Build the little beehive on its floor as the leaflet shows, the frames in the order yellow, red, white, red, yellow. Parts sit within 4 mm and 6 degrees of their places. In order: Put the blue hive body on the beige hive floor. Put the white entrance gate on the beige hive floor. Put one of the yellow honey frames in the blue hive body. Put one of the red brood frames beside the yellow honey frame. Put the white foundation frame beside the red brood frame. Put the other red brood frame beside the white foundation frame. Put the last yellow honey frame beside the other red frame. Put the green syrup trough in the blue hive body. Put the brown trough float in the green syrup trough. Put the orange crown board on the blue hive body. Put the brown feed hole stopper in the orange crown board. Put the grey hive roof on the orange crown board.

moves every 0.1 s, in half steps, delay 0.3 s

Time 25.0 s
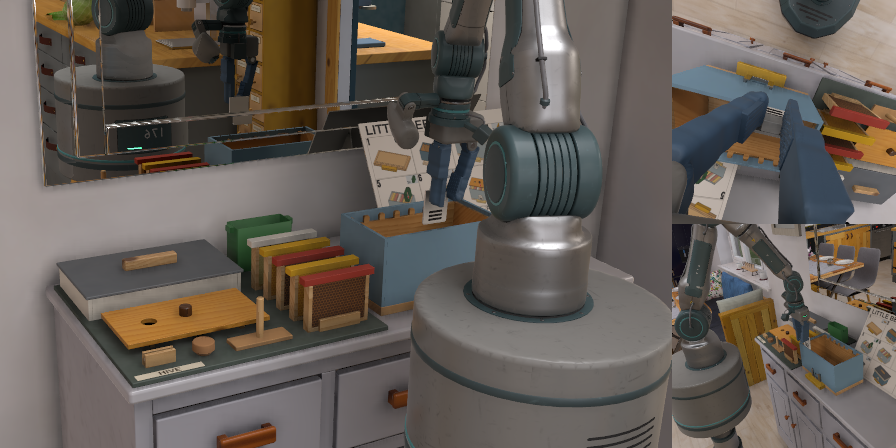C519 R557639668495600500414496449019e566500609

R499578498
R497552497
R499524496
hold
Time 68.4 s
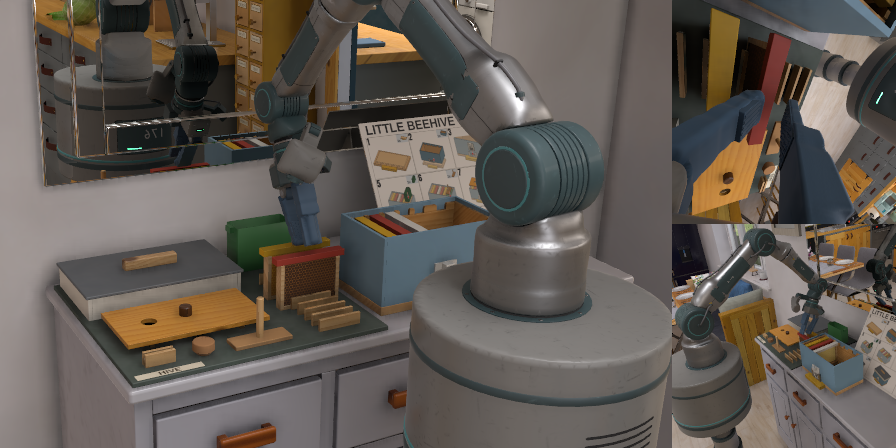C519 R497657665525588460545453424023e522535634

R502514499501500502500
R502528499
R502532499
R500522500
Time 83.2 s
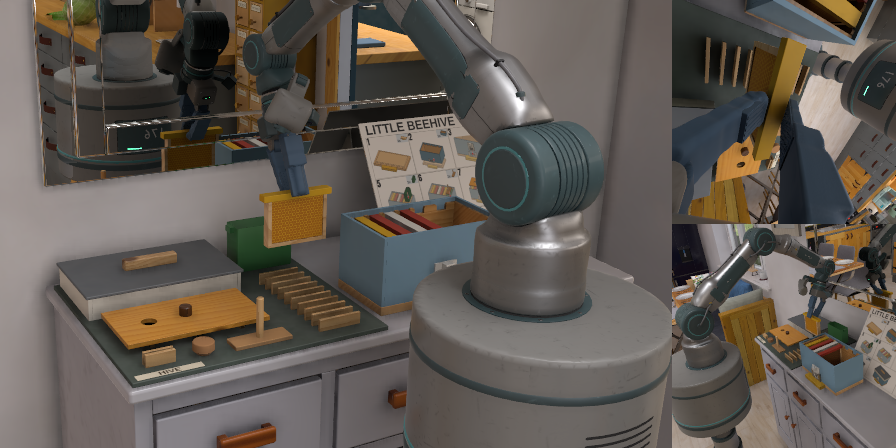C519 R491638677524589460545454424019e523534634

R543436510500528500500
R554448513500536500500
R555466515500538500500
R553480515500538500500
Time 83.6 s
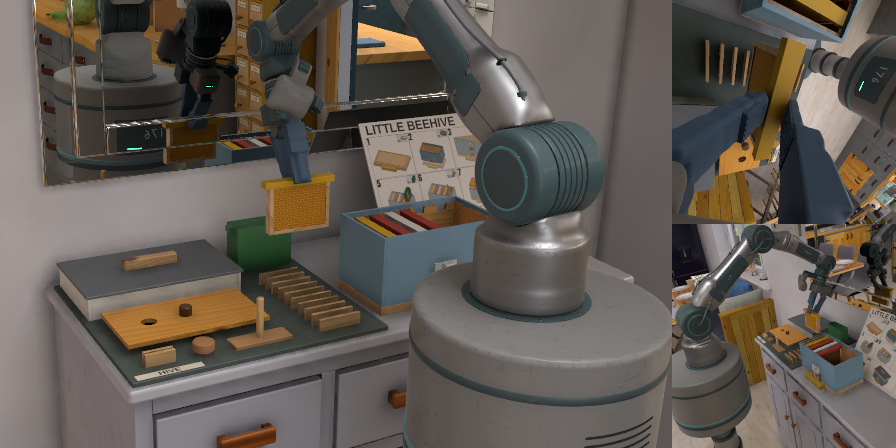C519 R494629677520589459538454420019e529528633

R552488513499538498500
R554492513499538498500
R554496513500538500500
R553496515500538500500
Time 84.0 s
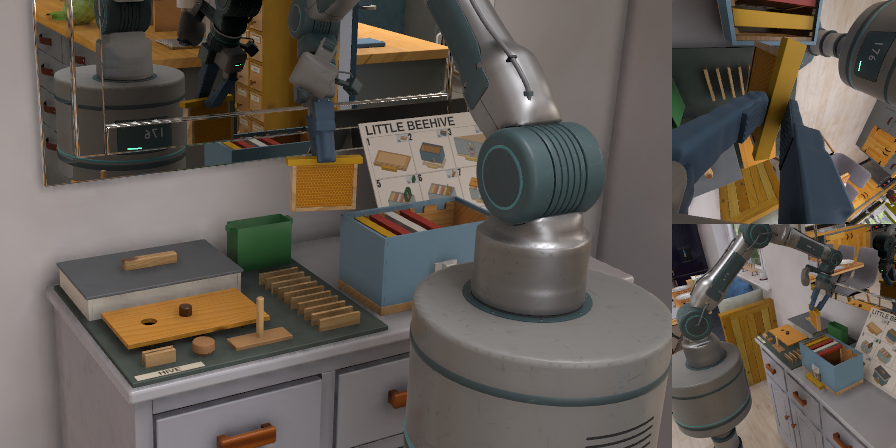C519 R505623681509589455516454413019e539524634

R552496513500538500500
R553496515502538499500
R553498515502538499500
R551496516502538499500
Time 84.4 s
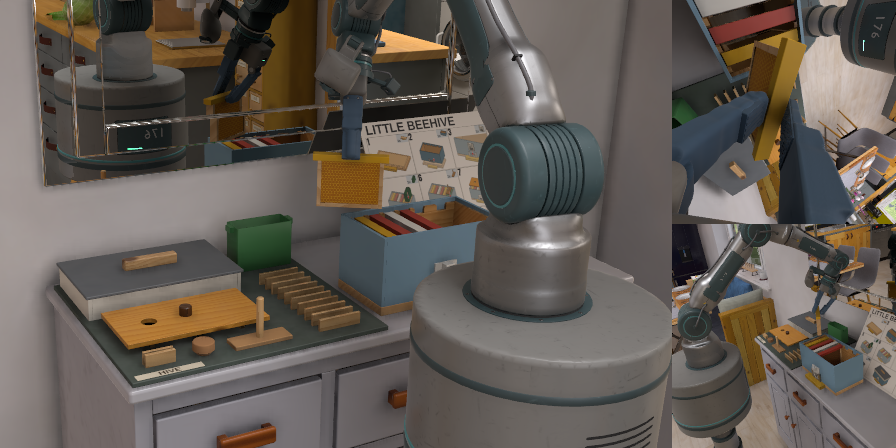C519 R516623684496589454491454412019e548521635

R553498515500536500500
R553498515500536500500
R553498515500538500500
R550496514502538499500
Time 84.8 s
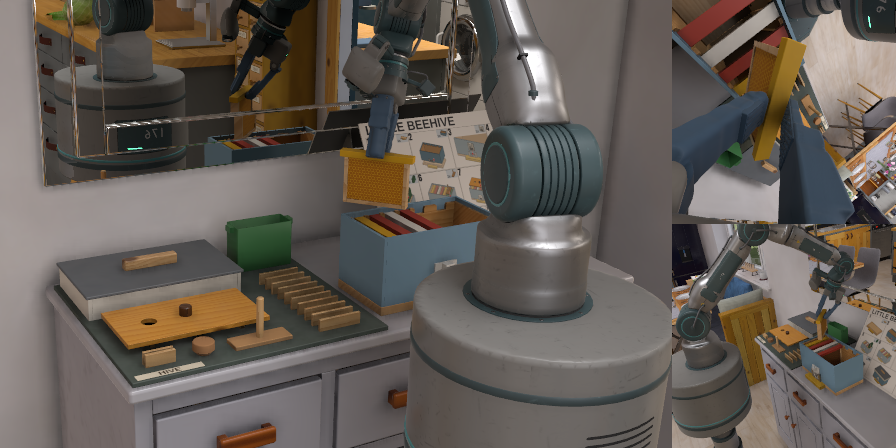C519 R528623688483589457464454419019e557519635

R553498515502538499500
R553498515501538498500
R553500517499538498500
R551502516500538500500
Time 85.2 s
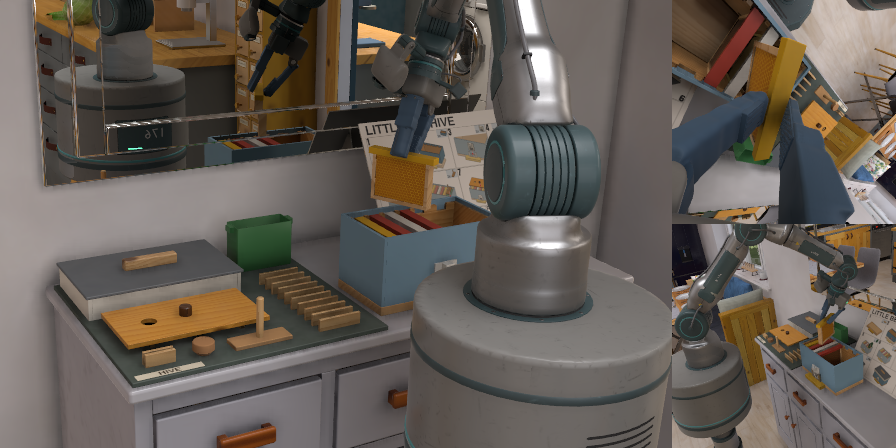C519 R537623691473589463446454430019e565517634

R550508514502536499500
R536536510502526499500
R520568504500516500500
R507592502
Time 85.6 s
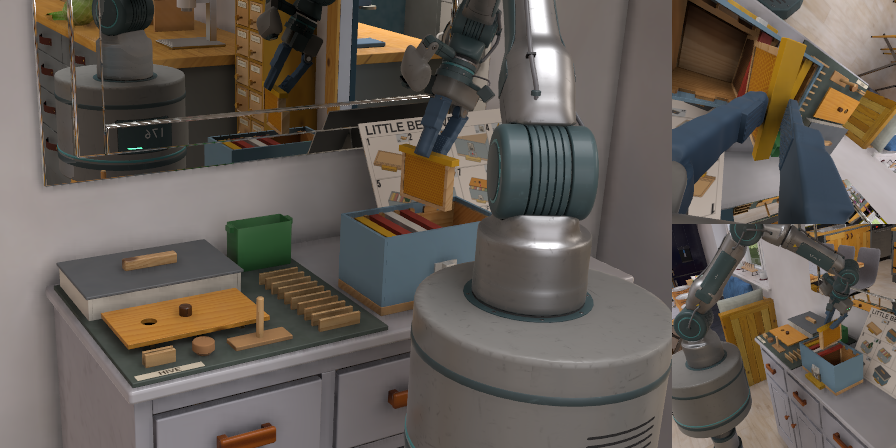C519 R548624695464589471428454448019e573516633

R502594499
R499574496
R498548494
R501520496
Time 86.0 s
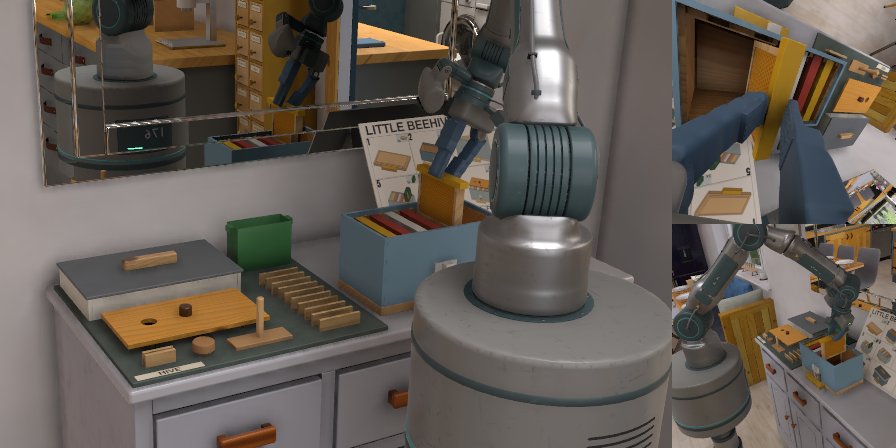C519 R552642697461589475423454455019e575523641

hold
hold
hold
hold
